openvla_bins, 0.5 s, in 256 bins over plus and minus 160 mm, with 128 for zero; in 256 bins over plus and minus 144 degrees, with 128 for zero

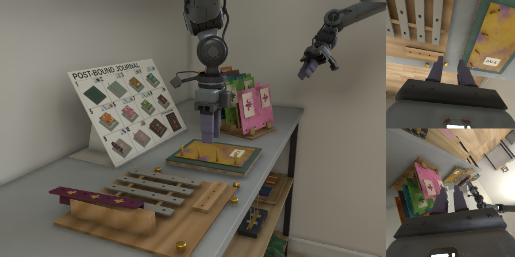R 413 -201 1288, -55 73 -42, 49 -12 -86, 19. L 44 18 869, 1 96 29, 41 -27 87, 36. Base. Camera 1220, -1 -96 -29

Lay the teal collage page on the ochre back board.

86 112 186 132 120 128 52 128 128 128 128 128 128 97 128 128 128
